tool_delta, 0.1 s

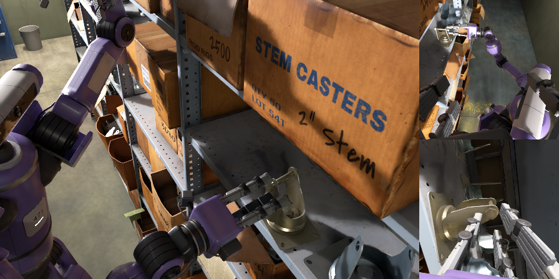R 114 539 522, 82 0 58, 21 -93 -29, 28. L -292 264 824, 31 61 -73, -73 -34 -59, 128. Camera 643, 0 60 80, 100 0 0

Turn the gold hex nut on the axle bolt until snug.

R502506501498504444500 L500500500
